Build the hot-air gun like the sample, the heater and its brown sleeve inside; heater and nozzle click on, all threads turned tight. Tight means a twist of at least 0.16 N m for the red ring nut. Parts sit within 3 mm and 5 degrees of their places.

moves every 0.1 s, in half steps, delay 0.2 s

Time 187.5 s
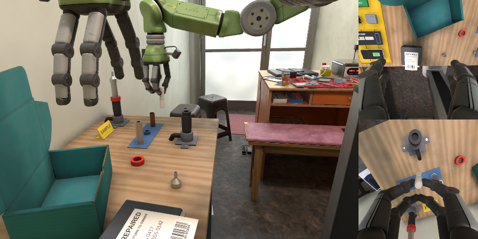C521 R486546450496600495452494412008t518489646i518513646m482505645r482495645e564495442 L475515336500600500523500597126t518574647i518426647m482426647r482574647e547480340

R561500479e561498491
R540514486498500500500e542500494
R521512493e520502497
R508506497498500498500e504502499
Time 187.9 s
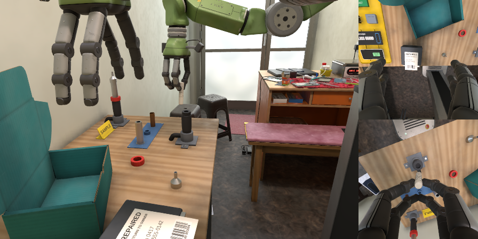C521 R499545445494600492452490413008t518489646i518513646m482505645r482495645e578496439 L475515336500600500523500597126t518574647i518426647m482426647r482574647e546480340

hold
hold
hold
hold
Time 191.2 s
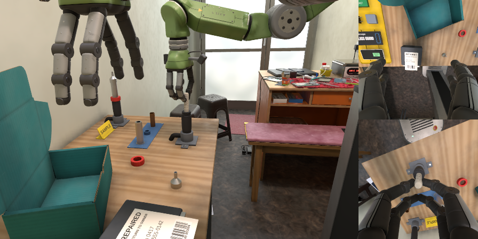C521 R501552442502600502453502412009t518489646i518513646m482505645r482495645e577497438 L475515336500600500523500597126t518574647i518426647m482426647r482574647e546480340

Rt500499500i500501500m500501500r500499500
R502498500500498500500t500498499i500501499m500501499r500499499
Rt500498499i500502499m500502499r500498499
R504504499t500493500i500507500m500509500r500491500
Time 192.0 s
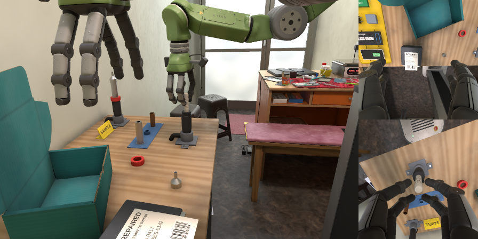C521 R503557441501600501454501411036t518475647i518526646m482521646r482479646e579499438 L475515336500600500523500597126t518574647i518426647m482426647r482574647e546480340

R510562497498502502500r500496500
R504546499i500499500
R502532500
R502520500
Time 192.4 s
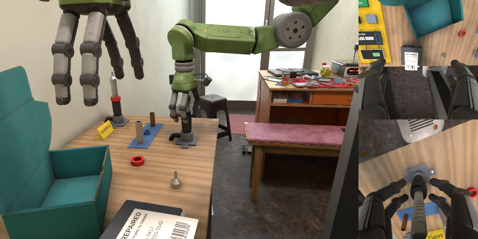C521 R505570440500600500452500412046t518469646i518531647m482531646r482470646e582504438 L475515336500600500523500597126t518574647i518426647m482426647r482574647e546480340

R506518499
R506524501
R506528501
R509532503
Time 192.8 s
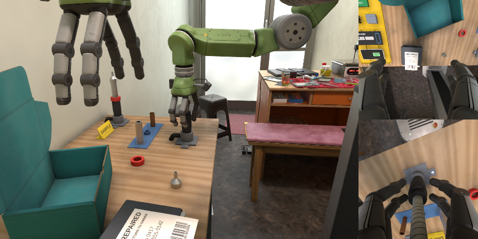C521 R504572440499600500452500412046t518469646i518531647m482531646r482469646e581505438 L475515336500600500523500597126t518574647i518426647m482426647r482574647e546480340

R506534501
R508534501
hold
hold
R509510503t500501500i500498500m500499500r500501500
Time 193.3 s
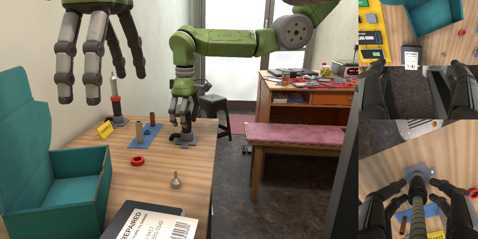C521 R504572440498600500452498412046t518469646i518531647m482531646r482469646e581505438 L475515336500600500523500597126t518574647i518426647m482426647r482574647e546480340

R509480503t500505499i500492499m500493499r500507499
R504442501t500501500i500499500m500499500r500501500
R498410502i500501500r500499500
R485416520
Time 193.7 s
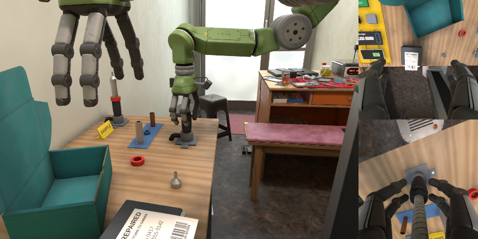C521 R504567440500600500453500412038t518472646i518526646m482527646r482473646e582503438 L474516336500600500523500597126t518574647i518426647m482426647r482574647e546480340

R464442542
R443474561
R428500574i500501500
R425514578
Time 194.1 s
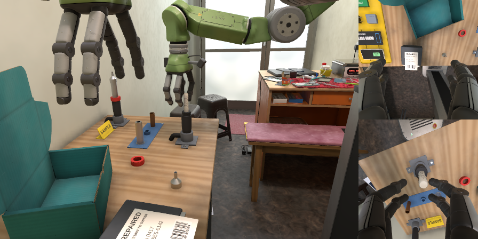C521 R497554448500600500452500412043t518470646i518529646m482530646r482470646e573499440 L475515336500600500523500597126t518574647i518426647m482426647r482574647e547480340

R427520576e422480530 Le500502500
R430526573
R436532570
R445538561
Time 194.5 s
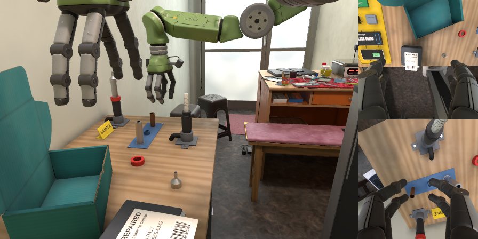C521 R480559465501600500453500412043t518470646i518530646m482530646r482470646e555495446 L474515336500600500523500597126t518574647i518426647m482426647r482574647e547481340

R453542550
R469542533
R484536517
R497522505
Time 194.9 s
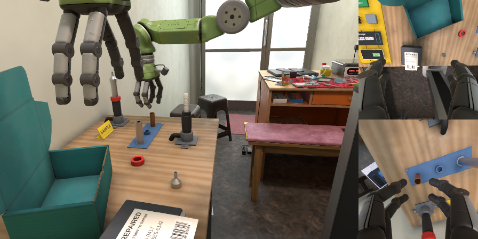C521 R469569476501600500453500412043t518470646i518530646m482530646r482470646e542492453 L474515336500600500523500597126t518574647i518426647m482426647r482574647e547481340

hold
hold
hold
R502500500
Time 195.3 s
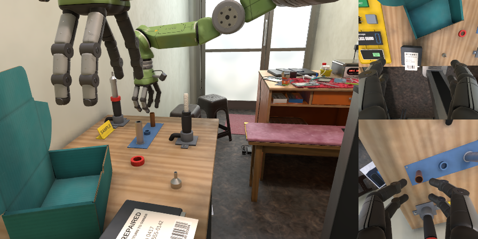C521 R469570476500600500453500412043t518470646i518530646m482530646r482470646e541493453 L475515336500600500523500597126t518574647i518426647m482426647r482574647e547480340

hold
R500502500
hold
hold
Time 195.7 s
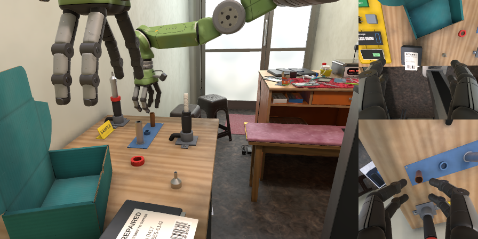C521 R469571476500600500452500412043t518470646i518530646m482530646r482470646e541493453 L475515336500600500523500597126t518574647i518426647m482426647r482574647e547480340

R502498500
hold
hold
R502514500t500505500i500495500m500495500r500505500
R502530500t500511500i500489500m500489500r500511500
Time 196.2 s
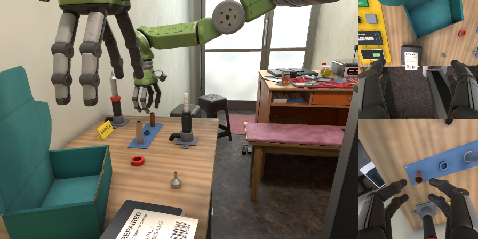C521 R469571476500600500453500412043t518470646i518530646m482530646r482470646e541493453 L475515336500600500523500597126t518574647i518426647m482426647r482574647e547480340

R504532499t500511500i500488500m500489500r500511500
R502524500t500512500i500488500m500489500r500511500
R502514500t500502500i500498500m500498500r500502500
R502506500t500505499i500493498m500493498r500507498
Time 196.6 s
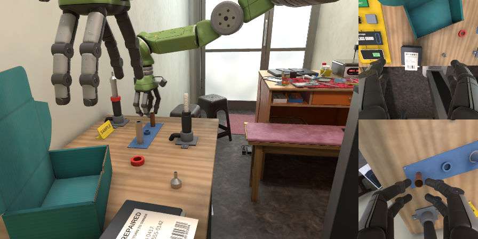C521 R469577476500600500453500412020t518482646i518519647m482519646r482481646e540494454 L474515336500600500523500597126t518574647i518426647m482426647r482574647e547481340

Rt500509496i500486494m500487495r500513495
Rt500514494i500479491m500480492r500520492
Ri500482493m500485494
Rt500513495i500482493
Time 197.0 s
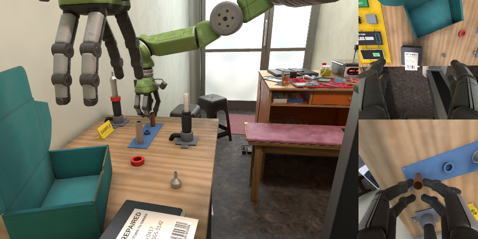C521 R469578476500600500453500412014t518485646i518515645m482507642r482493642e540494454 L475515336500600500523500597126t518574647i518426647m482426647r482574647e547481340

Rr500508497
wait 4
R504498499
hold
hold
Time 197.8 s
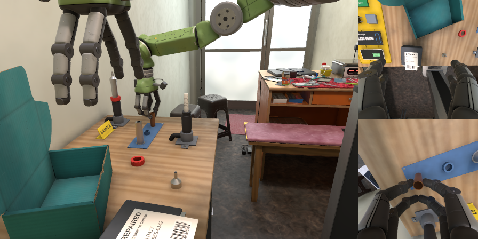C521 R469578476500600500453500412013t518486646i518515646m482506642r482494642e540494454 L475515336500600500523500597126t518574647i518426647m482426647r482574647e547481340

R502496500
hold
hold
R504472497
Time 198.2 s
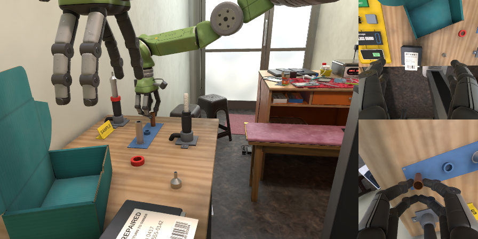C521 R469578476500600500453500412013t518486646i518515646m482506642r482494642e540494454 L475515336500600500523500597126t518574647i518426647m482426647r482574647e547481340

R505442495
R514418486
R526406474
R540406459
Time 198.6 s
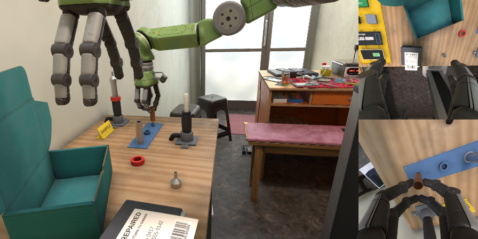C521 R470567475500600500452500412013t518486646i518515646m482506642r482494642e544494452 L474515336500600500523500597126t518574647i518426647m482426647r482574647e547480340

R549412448
R554418441
R557424437
R561432434
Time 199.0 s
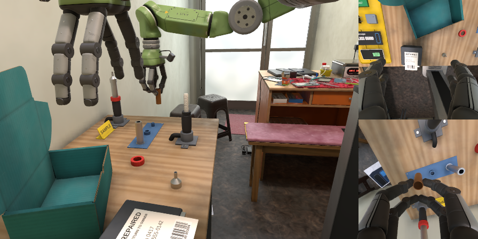C521 R481546463499600501452500412013t518486646i518515646m482506642r482494642e555493446 L475515336500600500523500597126t518574647i518426647m482426647r482574647e547480340

R562438432
R562448432
R557460439
R545480453
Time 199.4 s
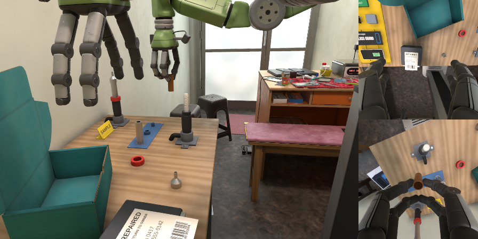C521 R494534449499600501452500412013t518486646i518515646m482506642r482494642e568490440 L475515336500600500523500597126t518574647i518426647m482426647r482574647e546480340

R531498467
R518506483
hold
hold
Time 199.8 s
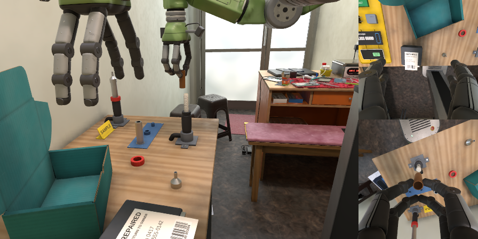C521 R499533443499600500452500412013t518486646i518515646m482506642r482494642e574490439 L475515336500600500523500597126t518574647i518426647m482426647r482574647e546481340

hold
hold
R506502497
R508506497
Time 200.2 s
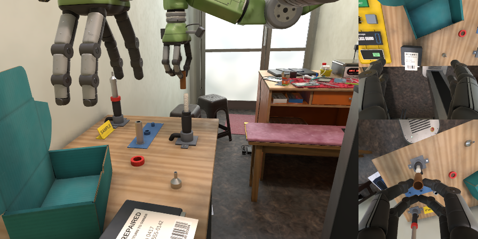C521 R499533443500600500452500412013t518486646i518515646m482506642r482494642e574490439 L475515336500600500523500597126t518574647i518426647m482426647r482574647e546481340

R510508497
R509508495
R507508495
R508508497502500500500
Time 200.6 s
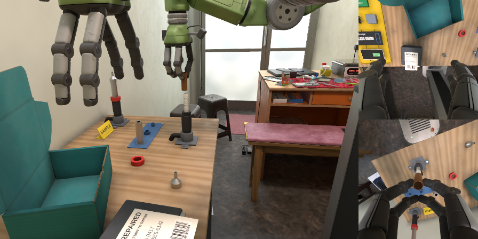C521 R501534442500600500452500412013t518486646i518515646m482506642r482494642e575491438 L475515336500600500523500597126t518574647i518426647m482426647r482574647e546481340

R506508497
R504508499
R502508500
R502508500
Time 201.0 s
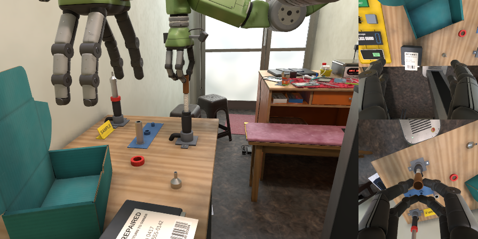C521 R502536441500600501452501412013t518486646i518515646m482506642r482494642e576492438 L475515336500600500523500597126t518574647i518426647m482426647r482574647e546481340

R502508500
R502510502
R502508502
hold
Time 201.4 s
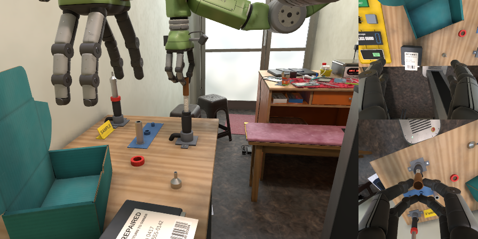C521 R501539441500600501452501412013t518486646i518515646m482506642r482494642e576494438 L475515336500600500523500597126t518574647i518426647m482426647r482574647e546481340

hold
R502518500
R502538500
R502546500
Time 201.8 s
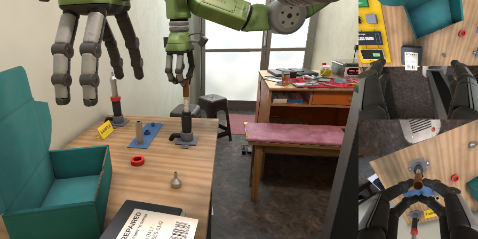C521 R502541441500600501452501412013t518486646i518515646m482506642r482494642e577495438 L475515336500600500523500597126t518574647i518426647m482426647r482574647e546481340

R502542500
R502532502
R502520502
R504512499
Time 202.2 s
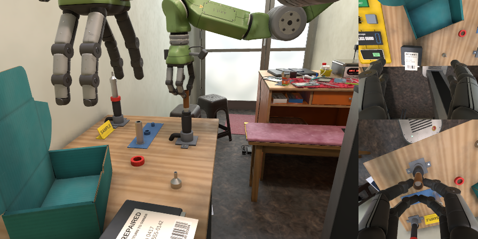C521 R501550442500600501452501412013t518486646i518515646m482506642r482494642e577499438 L475515336500600500523500597126t518574647i518426647m482426647r482574647e546481340

R502506500
R502502500
hold
hold
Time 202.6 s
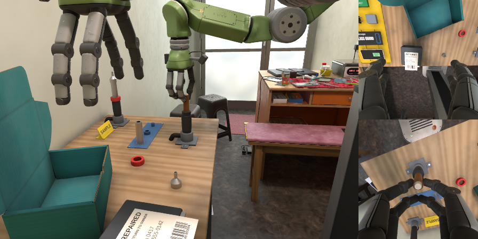C521 R501552441500600501452501412013t518486646i518515646m482506642r482494642e578500438 L475515336500600500523500597126t518574647i518426647m482426647r482574647e546481340

R502500500500496500500t500506498i500490497m500496499r500504499
R502498500500494500500t500501500i500499500m500499500r500501500
R502498500t500499500i500501500m500501500r500499500
Rt500499500i500501500m500501500r500498500
Rt500498499i500502499m500502499
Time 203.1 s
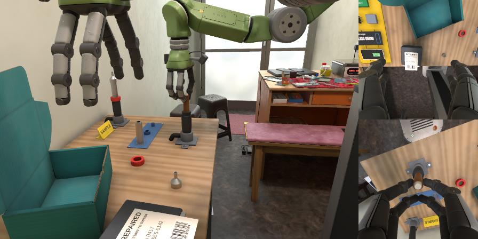C521 R501552441500600501455501411016t518484646i518517646m482507643r482493643e578500438 L475515336500600500523500597126t518574647i518426647m482426647r482574647e546481340

R500494500t500497500i500502500m500503500r500497500
R494478501500502500500t500491500i500509500m500512502r500487502
R482464501500504500500t500486501i500514501m500520504r500480503
R449470498498504500500m500520503r500480502
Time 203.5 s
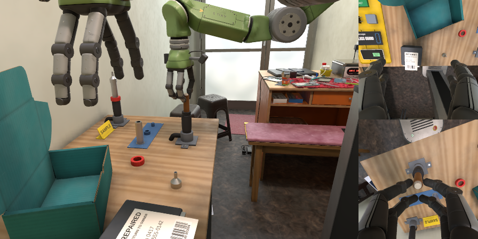C521 R500549441500600501454501411028t518478646i518522646m482514644r482486644e577499438 L475515336500600500523500597126t518574647i518426647m482426647r482574647e546481340

R417486496t500493500m500514502r500486502
R400502495
R398516495
R402532497m500502500
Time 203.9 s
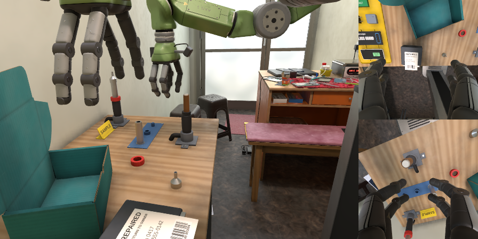C521 R485546441501600500453501412047t518468647i518531647m482530646r482469646e560496438 L475515336500600500523500597126t518574647i518426647m482426647r482574647e546481340

R412544495r500499500
R433554496
R455558497499500504500
R475554498
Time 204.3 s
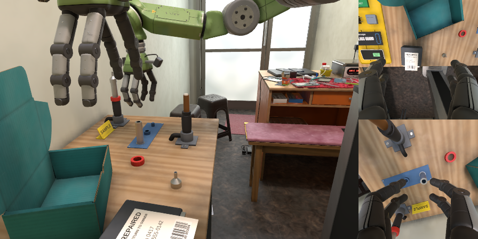C521 R465556440502600500453501412047t518468646i518532647m482532646r482468647e542493438 L474515336500600500523500597126t518574647i518426647m482426647r482574647e547481340

R492542499
R500524500
hold
hold
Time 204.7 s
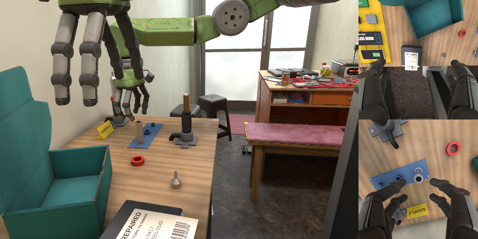C521 R462565439501600500453500412047t518468646i518532647m482532646r482468647e538494438 L475515336500600500523500597126t518574647i518426647m482426647r482574647e547481340

hold
R502518500t500505500i500494500m500495500r500506500
R502534500t500511500i500488500m500489500r500511500
R502534502t500512500i500488500m500488500r500512500
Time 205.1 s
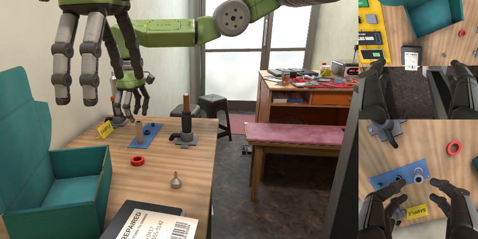C521 R462568439500600500453500412042t518471646i518529647m482530646r482470647e539494438 L475515336500600500523500597126t518574647i518426647m482426647r482574647e547481340

R502526502t500512500i500487500m500488500r500512500
R502516502t500510500i500493500m500488500r500511500
R502506500t500506498i500491497m500492497r500509497
R504502499t500512494i500479491m500483492r500518492
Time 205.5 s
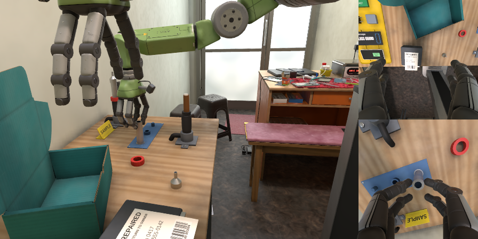C521 R462573439500600500453500412020t518483647i518519647m482518647r482483647e538495438 L474515336500600500523500597126t518574647i518426647m482426647r482574647e547481340

Rt500519490i500468483m500476486r500525486
Rt500521490i500468483m500478488r500522487
Rt500522490i500467483m500482491r500518490
Rt500520492i500471487m500485494r500514493
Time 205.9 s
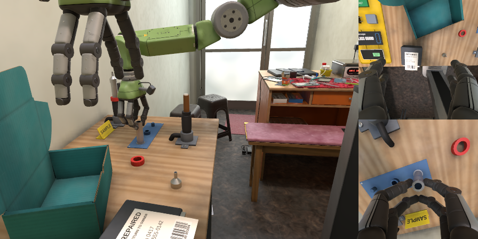C521 R462573439500600500453500412016t518484646i518516646m482506641r482495641e538495438 L475515336500600500523500597126t518574647i518426647m482426647r482574647e547481340

Rt500513495i500481492m500494498r500506498
Rt500510497i500484495m500498500r500502500
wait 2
Ri500484494
R502486502
R502462502t500512496i500482493m500495498r500505498
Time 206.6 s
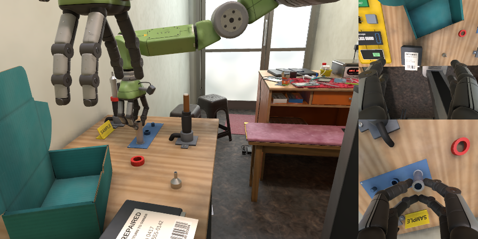C521 R462573439500600500453500412017t518483647i518517647m482507643r482494643e538495438 L475515336500600500523500597126t518574647i518426647m482426647r482574647e547481340

R508436501t500511496i500484494m500497499r500504499
R523414503t500512495i500482493m500495498r500505498
R539406506498500500500t500514494i500479491m500492496r500508496
R552408508496500503500t500516493i500476489m500489495r500511494
